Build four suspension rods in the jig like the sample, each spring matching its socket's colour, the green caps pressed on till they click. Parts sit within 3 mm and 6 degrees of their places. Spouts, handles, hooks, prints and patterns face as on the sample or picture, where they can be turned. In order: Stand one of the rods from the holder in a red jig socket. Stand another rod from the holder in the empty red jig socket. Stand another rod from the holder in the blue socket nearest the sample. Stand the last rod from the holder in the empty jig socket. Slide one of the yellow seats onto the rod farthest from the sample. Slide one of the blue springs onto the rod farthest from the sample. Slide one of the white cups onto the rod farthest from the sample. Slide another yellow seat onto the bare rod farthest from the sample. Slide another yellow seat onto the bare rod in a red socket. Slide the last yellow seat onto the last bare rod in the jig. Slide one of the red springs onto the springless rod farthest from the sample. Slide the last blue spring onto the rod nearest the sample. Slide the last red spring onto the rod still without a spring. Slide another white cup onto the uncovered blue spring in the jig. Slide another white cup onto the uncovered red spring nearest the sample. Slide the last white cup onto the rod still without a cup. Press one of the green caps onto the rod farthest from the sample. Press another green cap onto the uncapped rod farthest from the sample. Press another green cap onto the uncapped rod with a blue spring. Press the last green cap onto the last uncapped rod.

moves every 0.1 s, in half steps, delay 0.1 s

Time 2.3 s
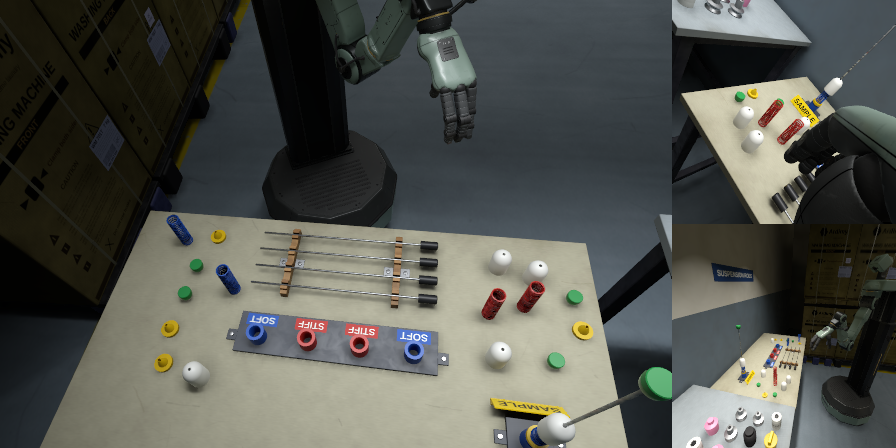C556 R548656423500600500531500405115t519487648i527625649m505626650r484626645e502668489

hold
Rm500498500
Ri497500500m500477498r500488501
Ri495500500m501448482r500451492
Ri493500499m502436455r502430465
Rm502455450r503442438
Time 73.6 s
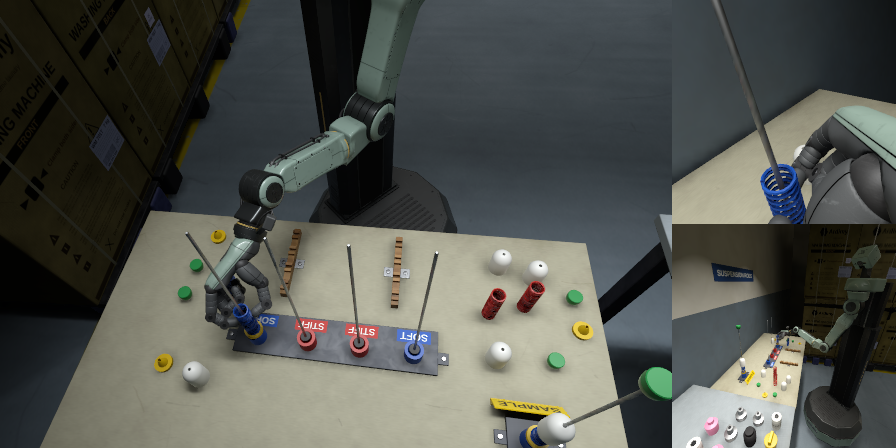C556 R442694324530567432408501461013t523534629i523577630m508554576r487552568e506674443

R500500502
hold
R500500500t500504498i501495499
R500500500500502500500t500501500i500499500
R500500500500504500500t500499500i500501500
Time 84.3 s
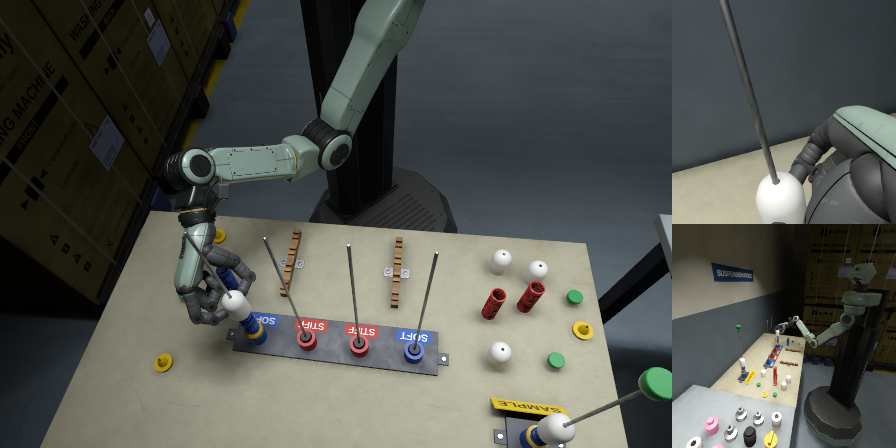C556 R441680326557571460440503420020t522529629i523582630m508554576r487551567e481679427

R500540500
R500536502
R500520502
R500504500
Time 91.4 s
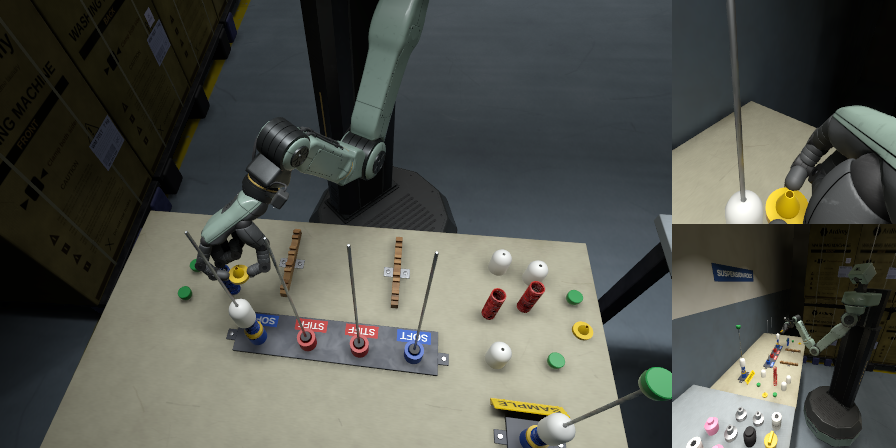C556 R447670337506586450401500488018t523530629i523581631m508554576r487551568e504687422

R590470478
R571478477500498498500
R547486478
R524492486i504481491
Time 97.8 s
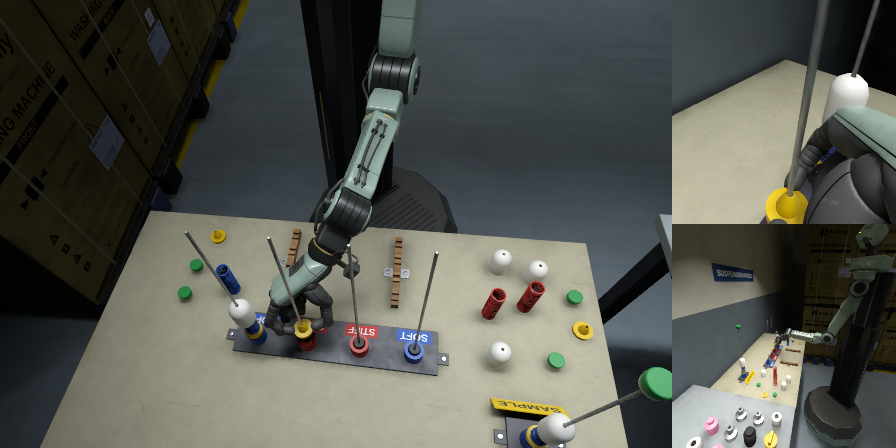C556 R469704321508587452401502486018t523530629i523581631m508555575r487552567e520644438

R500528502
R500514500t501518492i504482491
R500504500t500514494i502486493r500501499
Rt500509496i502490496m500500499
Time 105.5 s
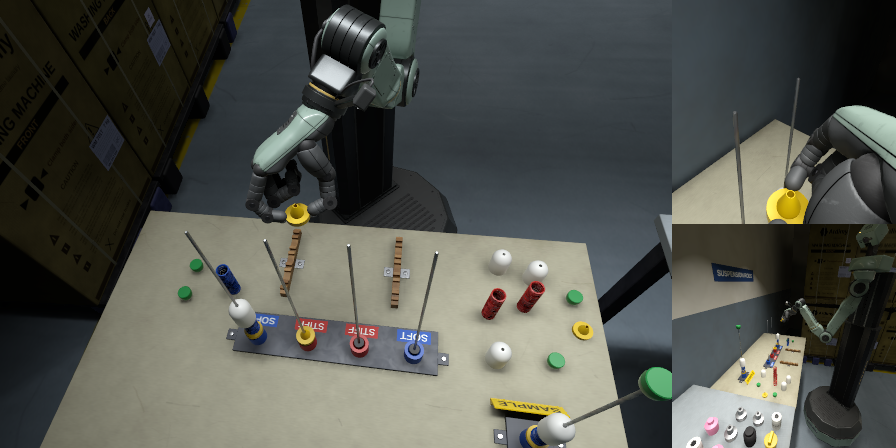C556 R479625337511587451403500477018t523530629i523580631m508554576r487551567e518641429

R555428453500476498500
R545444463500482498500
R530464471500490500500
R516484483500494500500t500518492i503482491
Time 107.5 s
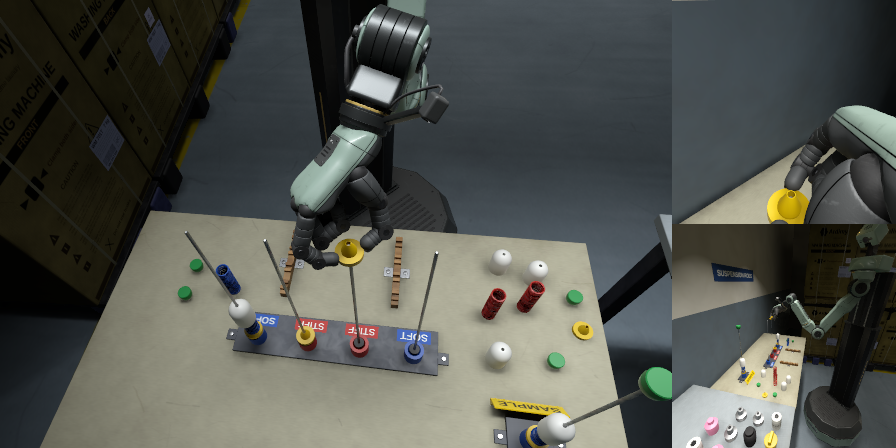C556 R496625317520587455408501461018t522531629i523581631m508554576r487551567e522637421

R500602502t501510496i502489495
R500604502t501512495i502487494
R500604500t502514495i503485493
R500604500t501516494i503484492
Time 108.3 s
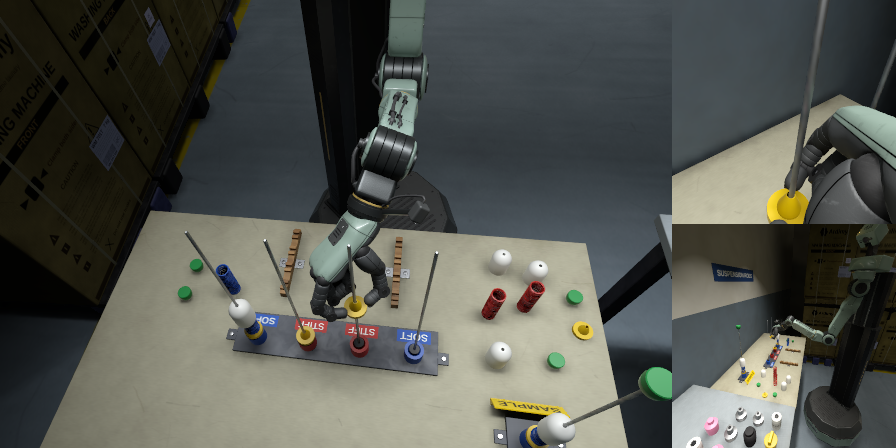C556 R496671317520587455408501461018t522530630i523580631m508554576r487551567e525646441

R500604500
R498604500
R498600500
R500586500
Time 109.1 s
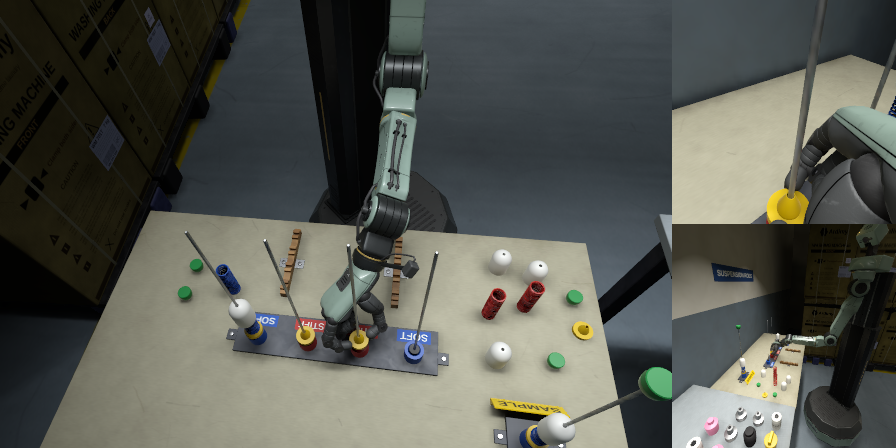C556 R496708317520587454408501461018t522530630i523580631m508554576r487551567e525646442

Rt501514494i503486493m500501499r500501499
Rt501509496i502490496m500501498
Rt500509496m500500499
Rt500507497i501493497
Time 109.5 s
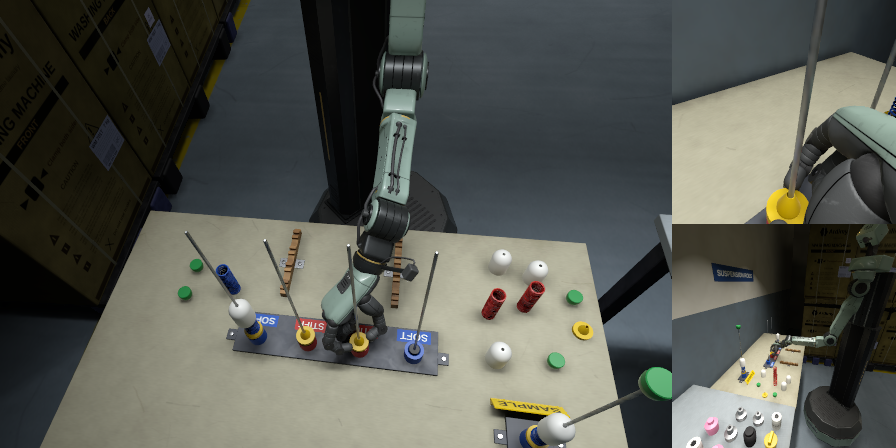C556 R496709317520587454408501461018t523530629i524580631m508555575r487552567e525646442

R500500500500498498500t500502499i501497499m500500501
Rt500499500i501500500
R500500500500496500500i500501500
R499500504t500498500
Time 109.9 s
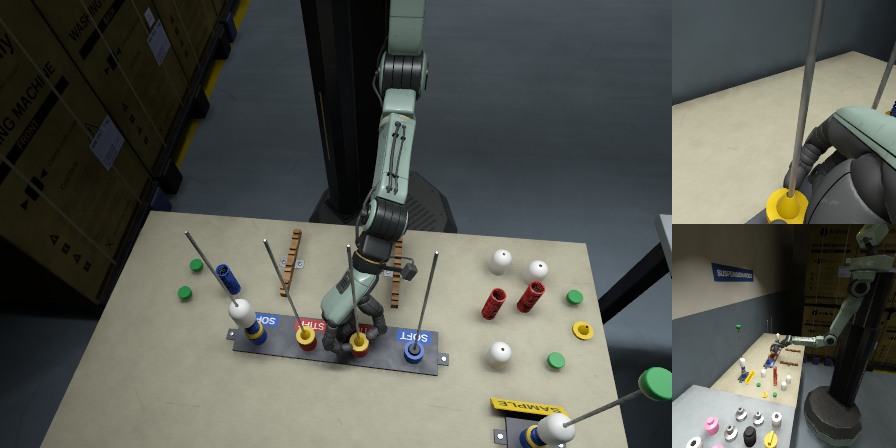C556 R496709317521586454409501460019t523530629i524581631m508554575r487552567e525646442

R491500522i500501500
R484500541500498500500t500496500i500503500
R489494544500496500500t500495500i499506500m500499504r500498504
R503484542500492500500t499497500m500499507r500497507
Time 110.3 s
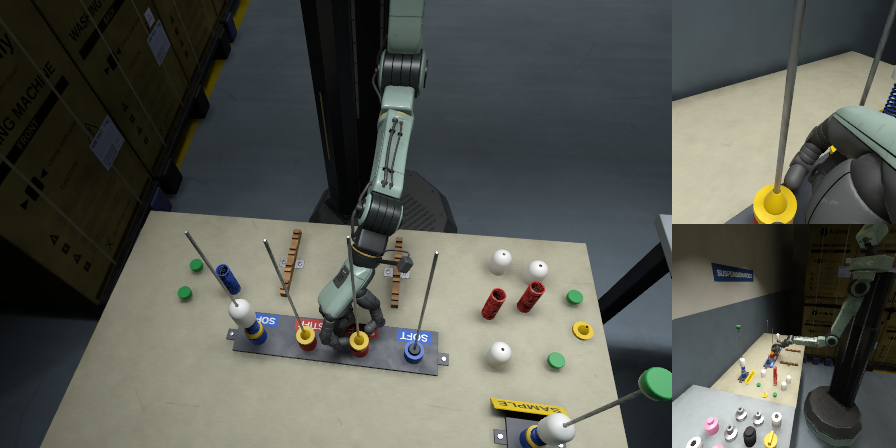C556 R494709323522587455409501458023t523527629i524584631m508554576r487552567e525648449

R523468543500480500500i499503499m500500507r500497509
R541454544500470500500m500500507r500498508
R555448542500466500500t500501499m500499506
R562450535500466500500i499500500m500499505r500500503
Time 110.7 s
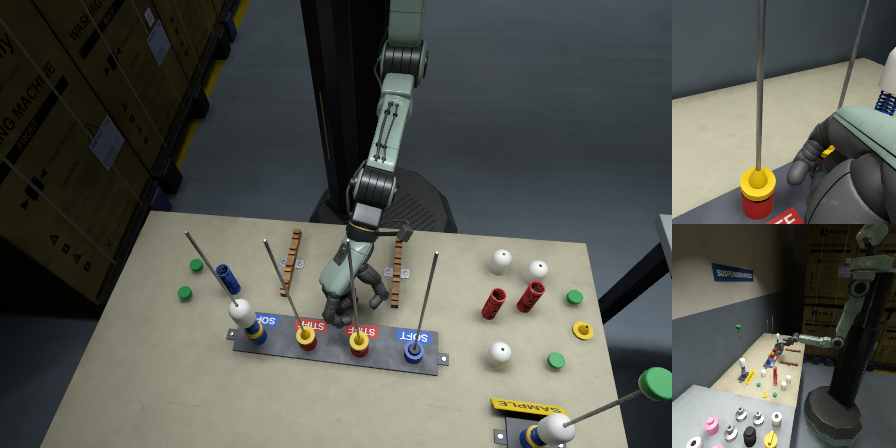C556 R500701333529587459418501443027t522525629i523588630m508553585r487548577e528650462

R567454526500464500500m500499503
R572456517500462498500m500500502r500500501
R578462508500462498500
R585466497500464498500
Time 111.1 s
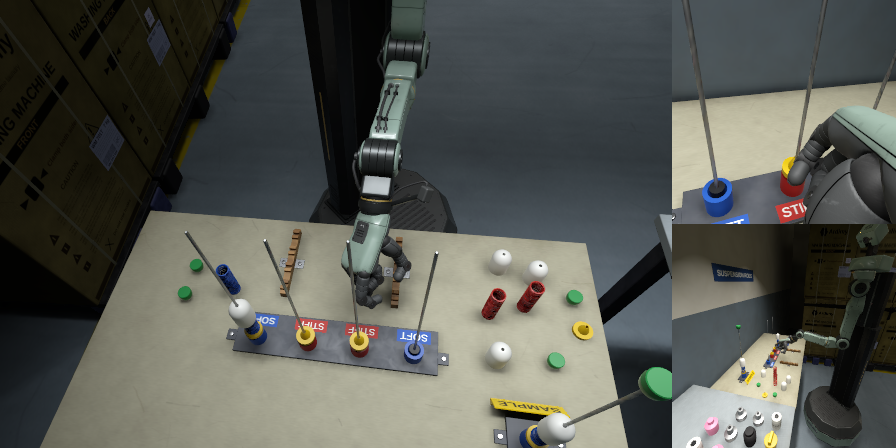C556 R516691339538587468436500423026t522525628i522588630m508552589r487548579e529650467

R589472488500464498500
R592476480500464498500
R595482471500464500500
R598488466500462500500
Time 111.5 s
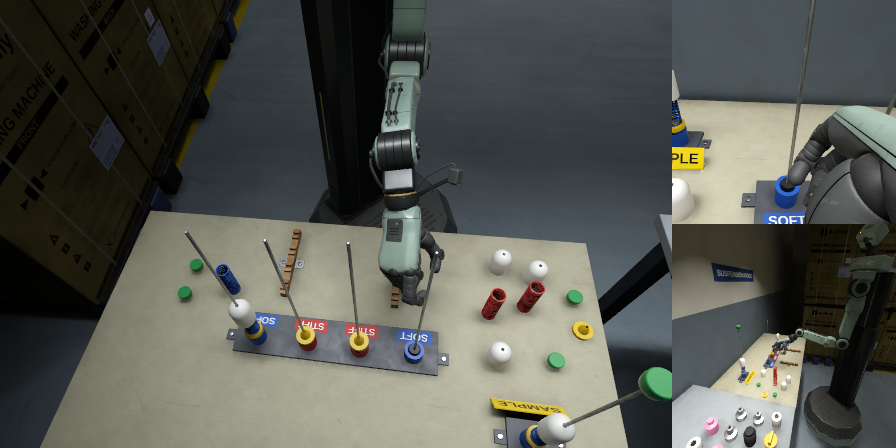C556 R536685337545587480459500409026t522525628i522588630m508553589r487548579e529650461

R598494464502462498500
R598498464502464498500
R596502465500464498500
R594506465500464498500
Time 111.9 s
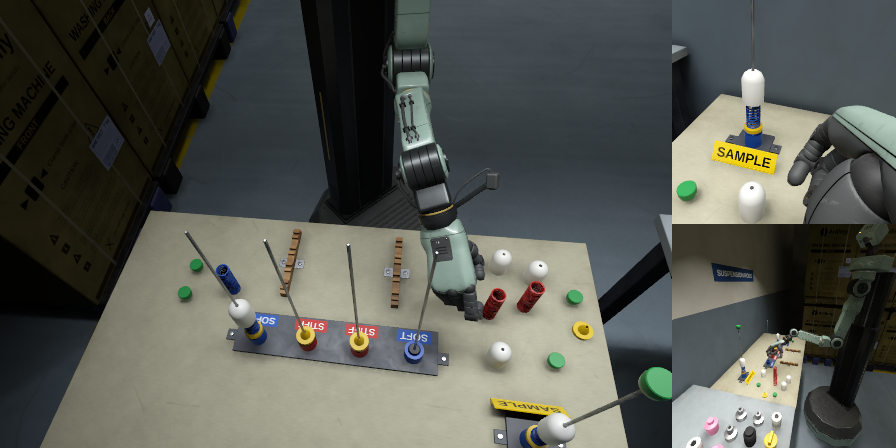C556 R558684330549587494486501401026t522525628i522588630m508553589r487548579e530648447

R590508470500466498500
R587512472500466498500
R585516477500464500500
R584516481498464500500
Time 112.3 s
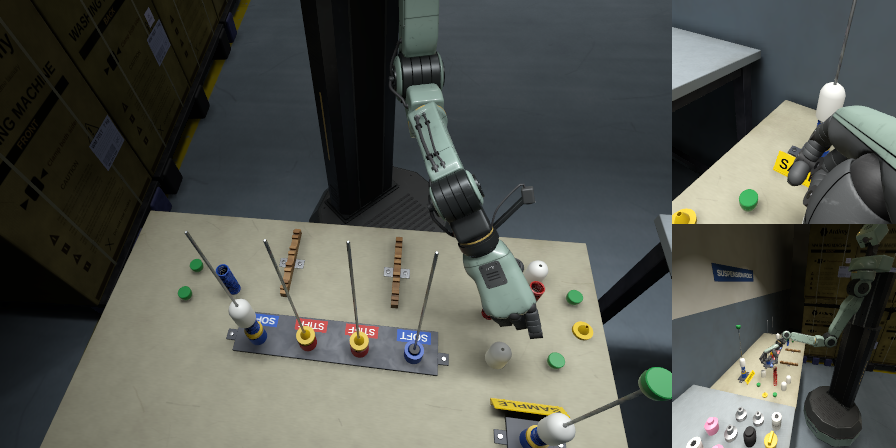C556 R575686325550587506510501401026t522525628i522588630m508553589r487548579e533645437

R580520483498466498500
R579524486500466498500
R575528490500466500500
R572530495500468500500
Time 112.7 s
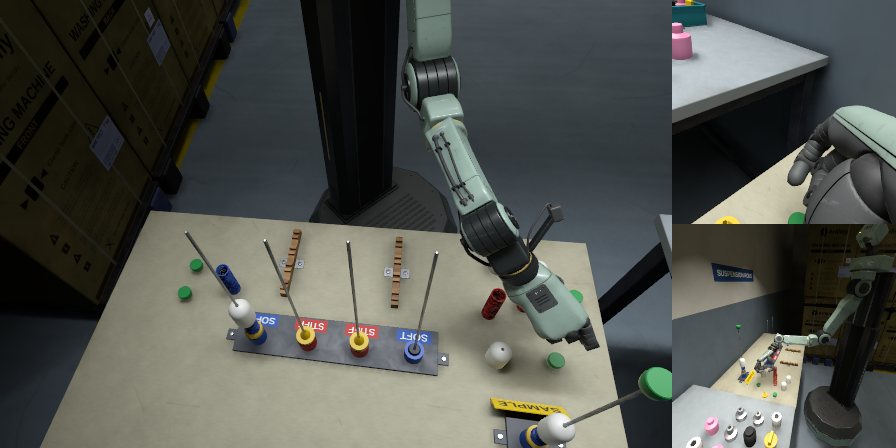C556 R595692322546587520540500408026t522525628i522588630m508553589r487548579e539636419

R561530499500476500500
R543528501500486500500
R523518504500494500500
R506506501
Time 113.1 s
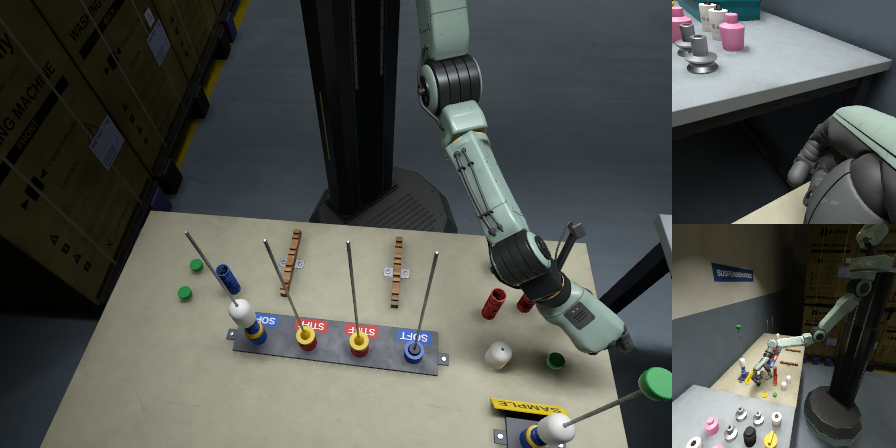C556 R606698322542587528554500416026t522525628i522588630m508553589r487548579e544630411

hold
hold
hold
R500508500e500508500
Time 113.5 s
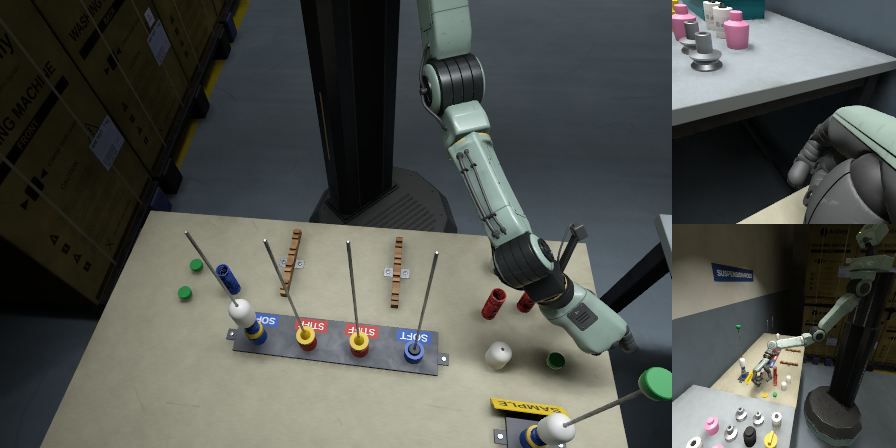C556 R607698322542587527554500416026t522525628i522588630m508553589r487548579e544630411

R500522502e500522500
R500538500e500534498
R502548500e501538496
R502546500e500538498
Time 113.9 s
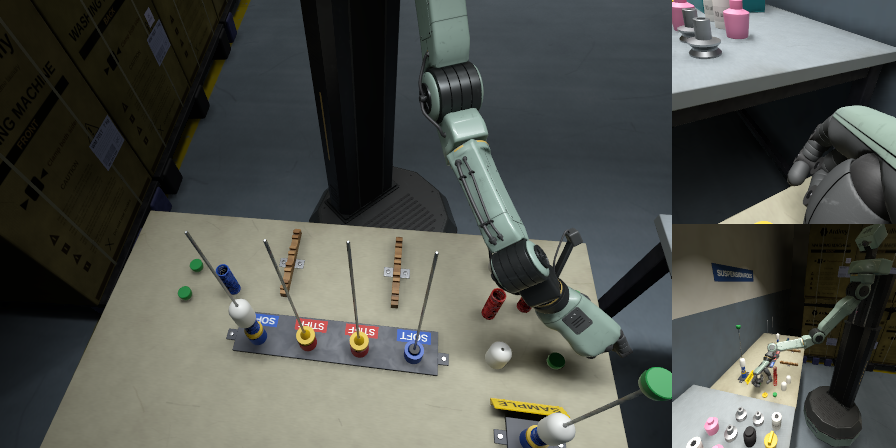C556 R607706322542587527554500416026t522525628i522588630m508553589r487548579e544636410

R500540500e500538500
R500532500e498540502
R500518500e499536504
hold
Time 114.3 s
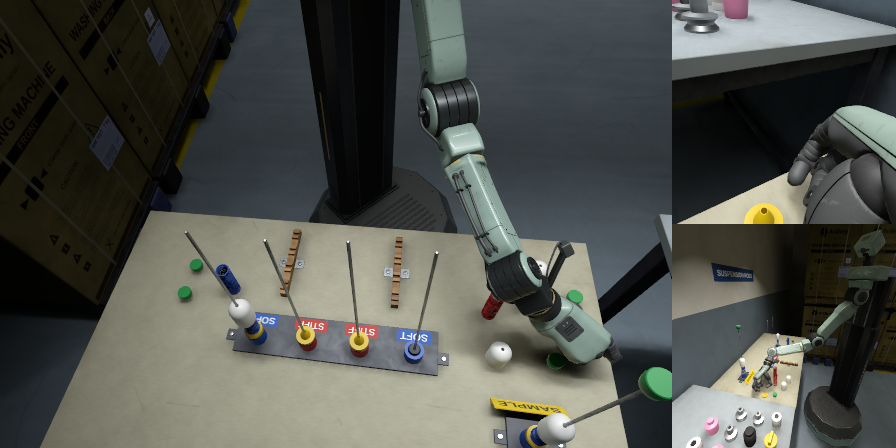C556 R607714322542587527554500416026t522525628i522588630m508553589r487548579e544645411

hold
hold
hold
R500504500
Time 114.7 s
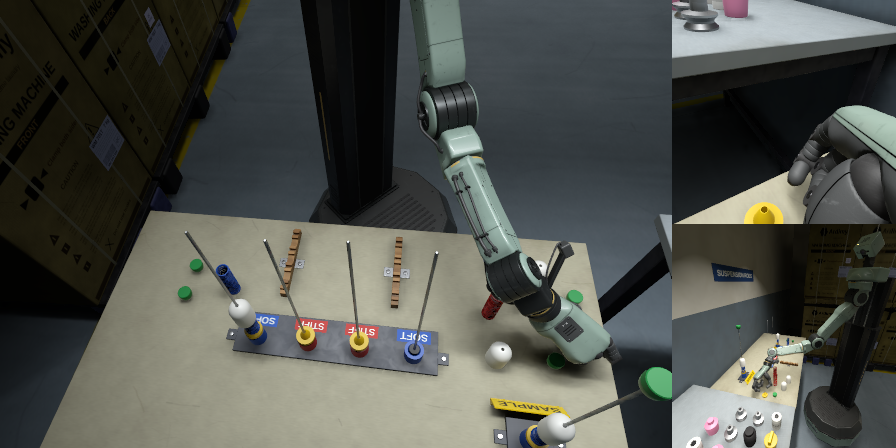C556 R607713322542587527554500416026t522525628i522588630m508553589r487548579e544645411

R509518507
R518534513
R521540515
R516532512
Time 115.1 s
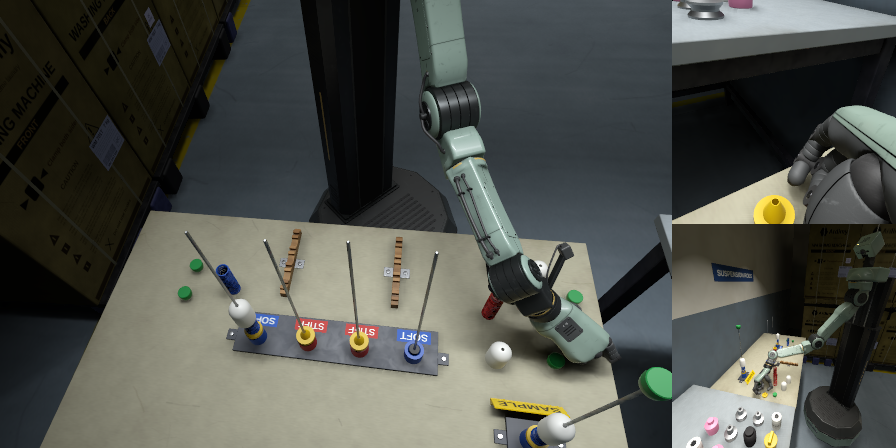C556 R610720324542587527554500416026t522525628i522588630m508553589r487548579e545644410

R509518507
R502506502
hold
R500500500500498500500
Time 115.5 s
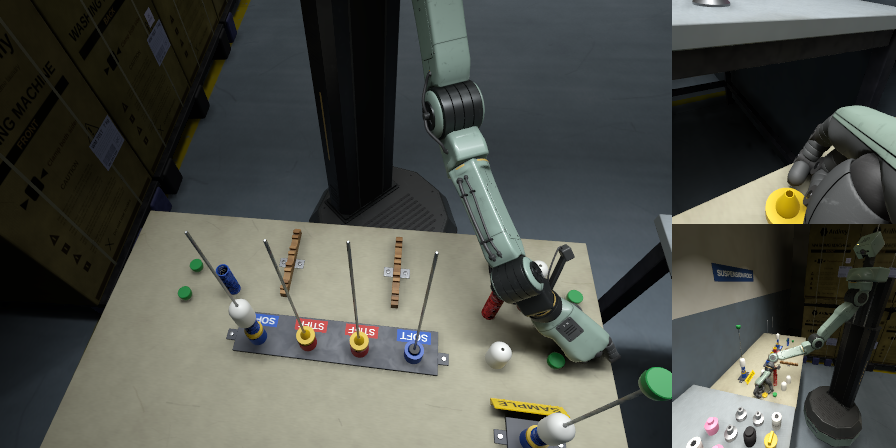C556 R611722325542587527554500416026t522525628i522587630m508553589r487548579e546644410

hold
hold
Rt500502500i500498500
Rt500505500i500495500
hold
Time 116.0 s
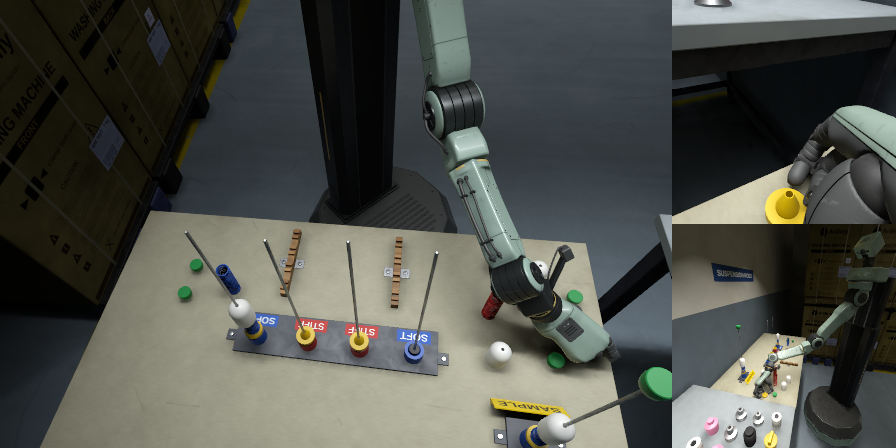C556 R611722325542587528555500417024t522526628i522586630m508553589r487548579e546644410

Ri500495500
Rt500502500i500495500
Rt500500499i500497499
Rt501508497i502491496m500500497r500500497
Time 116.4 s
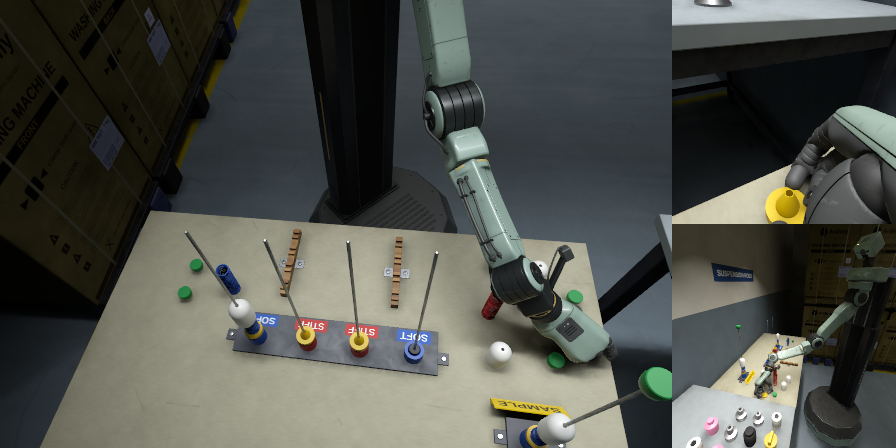C556 R611722325542587528555500416019t522529629i523581631m508553589r487548579e546644410

Rt502516495i503485493m500499496r500500496
R500498500t502518494i503484493
R498478498500502500500t502520493i503481492m500500496r500500497
R495456497500506500500t502519493i503483493m500500496r500500497
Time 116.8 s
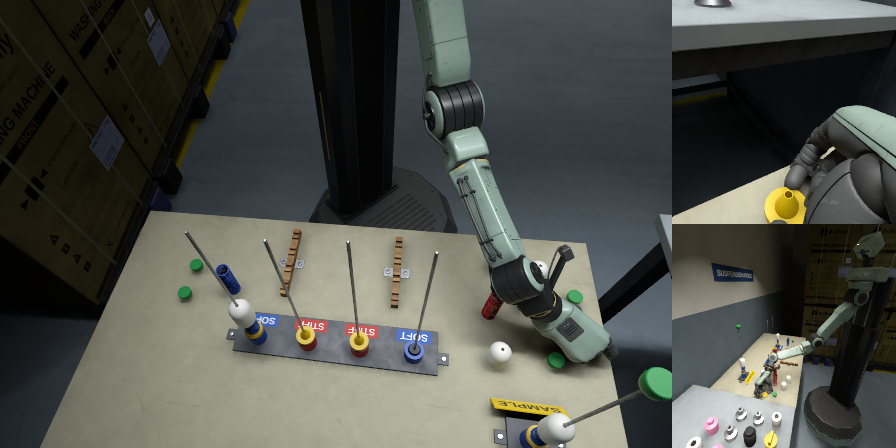C556 R611720325542587527554500416017t523530629i523580630m508552585r487548575e546645411

R489440494500512500500t501514495i502487495m500500496r500500497
R482436491500520500500m500500496r500501497
R476434492500524498500t501516494i502486494m500500496r500501497
R469436499500526498500t501518493i502484493m500500496r500501497
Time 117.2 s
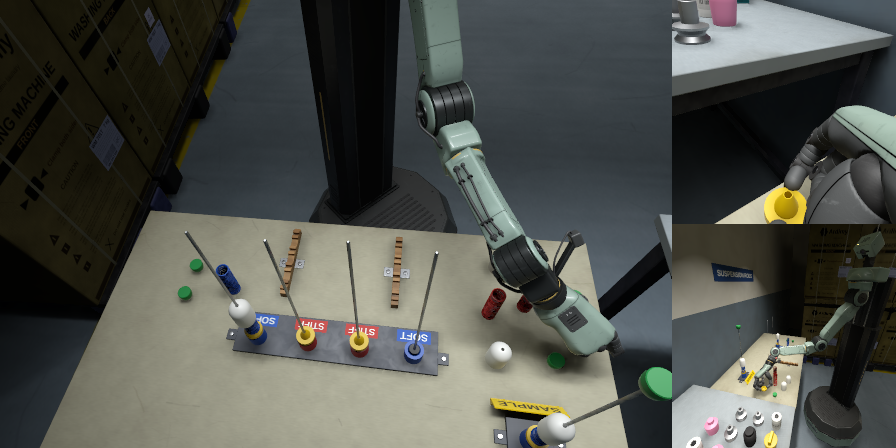C556 R607706323546587521542500409017t523530630i523580631m508552579r487549571e543651420

R462438506500526500500t501520491i503482491m500501497r500501497
R455438513500528500500i503481491
R449438520500530500500m500502499r500502498
R444438527502530500500m500501499
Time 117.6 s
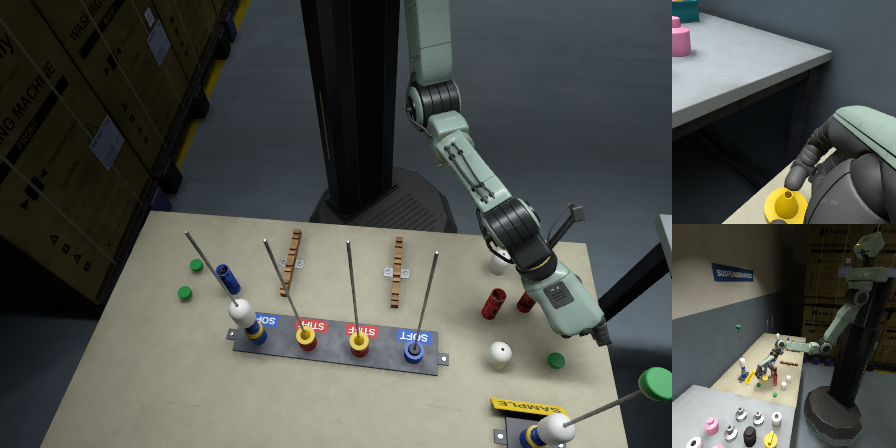C556 R597692325549587509521499402017t523530629i523580631m508553576r487551568e539657431

R434436533502532500500
R427434536500536500500
R422434534500536500500
R422434530502536502500
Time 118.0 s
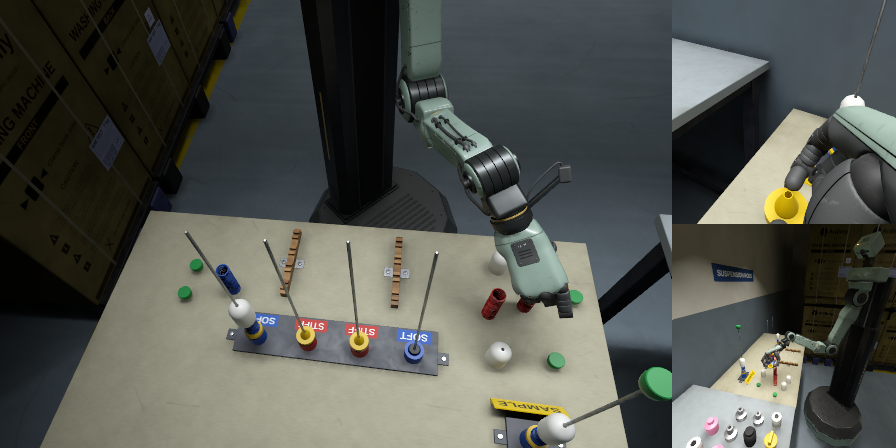C556 R581677332550586495493499400018t523530629i523580631m508554576r487552567e535662444

R419436525502536502500
R418438521502536500500
R419436513502536500500
R418436507502536502500
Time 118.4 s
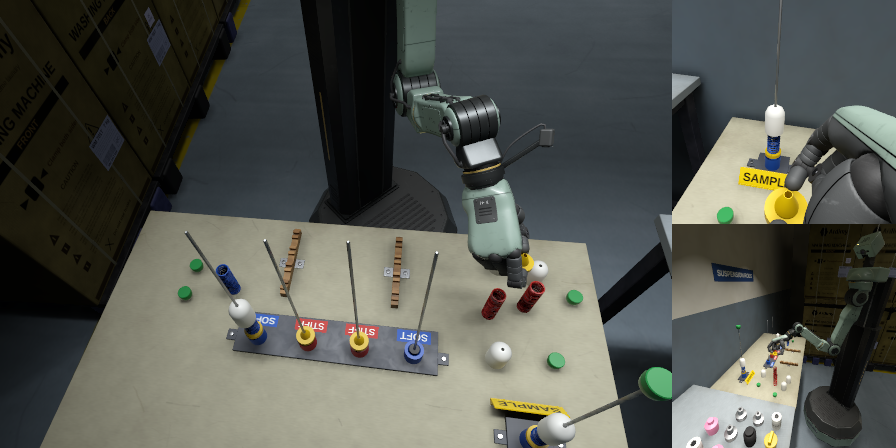C556 R563662336548586482465499406018t523530629i523580631m508554576r487552567e533663448

R419436499502536502500
R420436490502536502500
R419436484500538502500
R420436480500538502500
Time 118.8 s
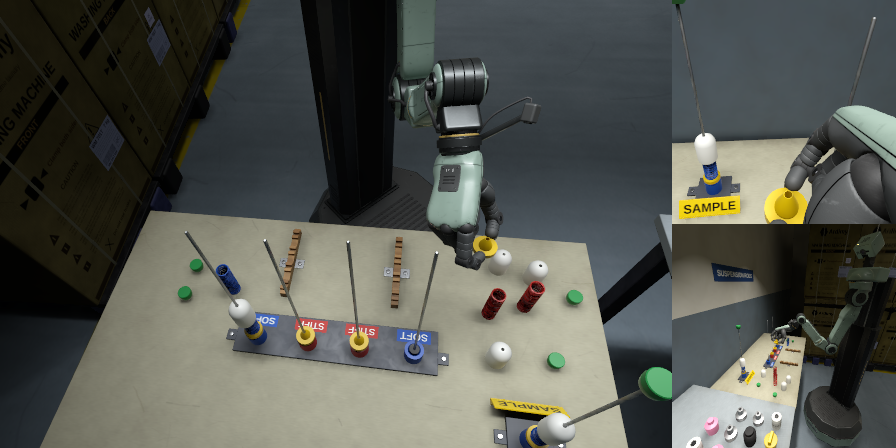C556 R547649335542586471443500418018t523530629i523580631m508554576r487552567e532661443

R421434476502536502500
R423434472502536502500
R424436465500536502500
R430440464500534502500
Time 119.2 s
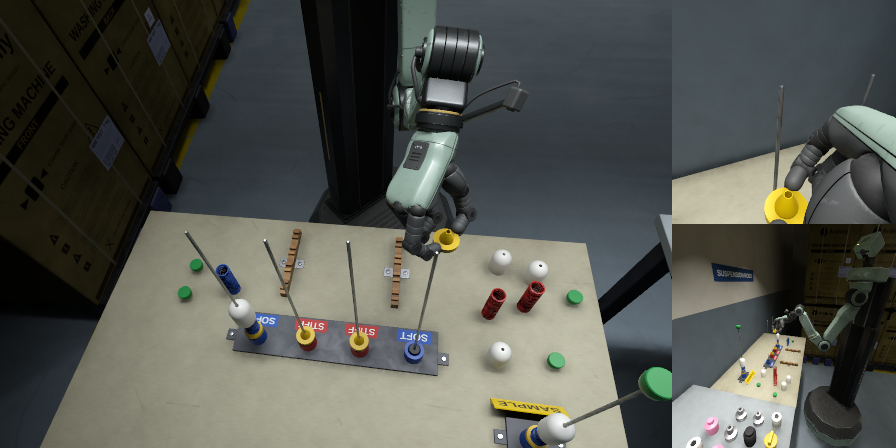C556 R526633328530586459420500440018t523530629i523580631m508554576r487552567e530655425

R448454468502526502500
R468470475502518502500
R486484486500510502500
Rt501516493i503485494
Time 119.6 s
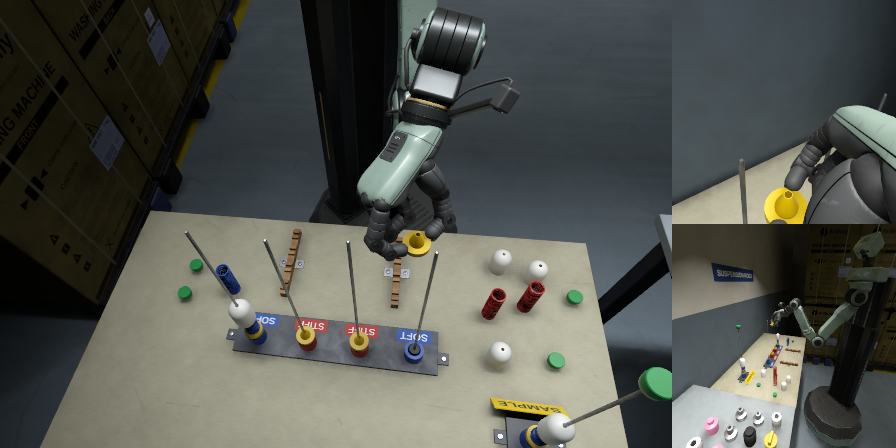C556 R518626323524587456412500452018t523530629i523580631m508554576r487552567e530649416

Rt500512495i502489496m500501498r500501499
R500500500t500509496i502491497m500501499
Ri501491496
R500490500m500499501r500499501e500488500
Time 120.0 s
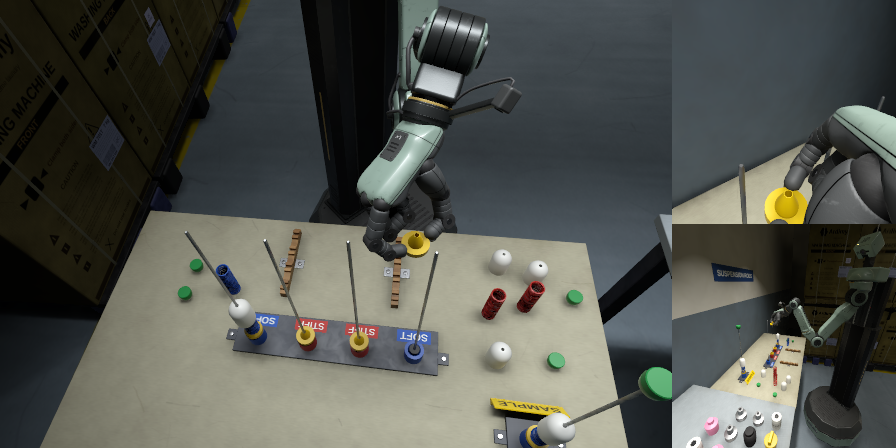C556 R518626323523587456412500453018t522531629i523581631m508555575r487553566e530649415

R500472500e500472500
R500456500e500460498
R500450502e499456494
R500452500e499456494
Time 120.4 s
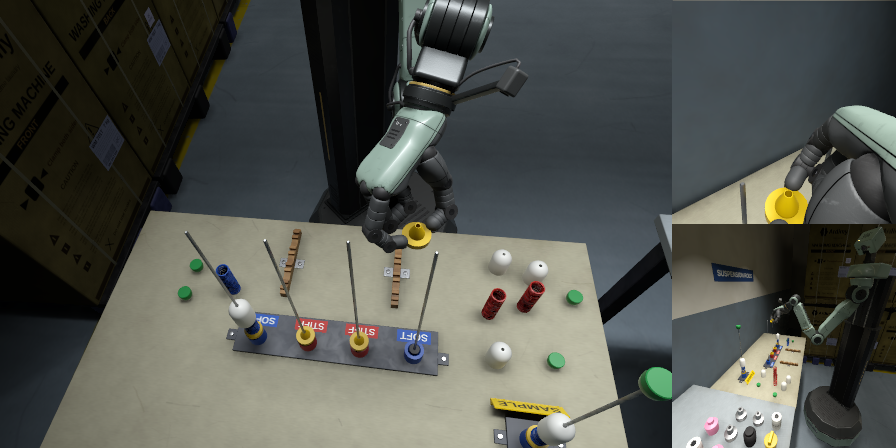C556 R518617323523587456412500453018t522531629i523581631m508554575r487552567e530641414

R500460500e500460498
R500472500e499466508
Re500482510
hold
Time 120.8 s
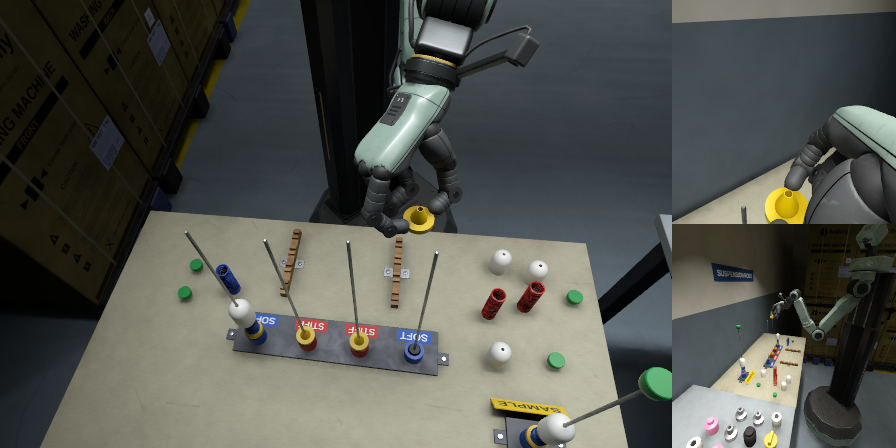C556 R518610323523587456412500453018t522531629i523581631m508554575r487552567e530634415

hold
hold
hold
R511498480
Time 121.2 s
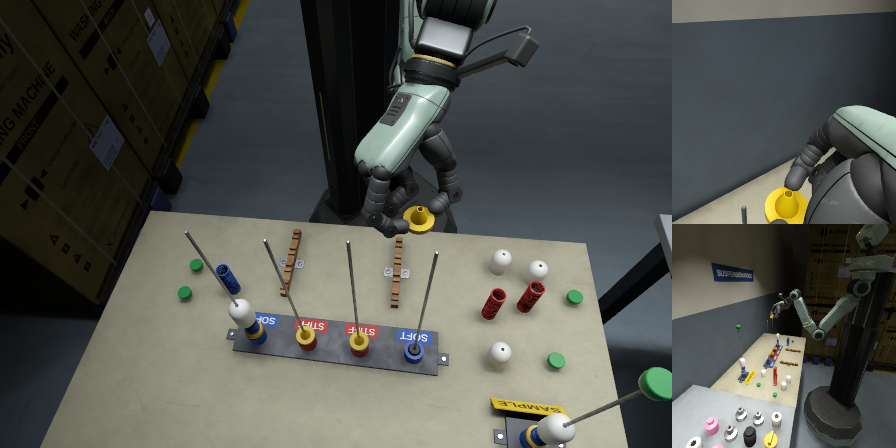C556 R518611323523587456412500453018t522531629i523581631m508554575r487552567e530634415

R522500462502500498500
R524506458
R521514464
R511520482
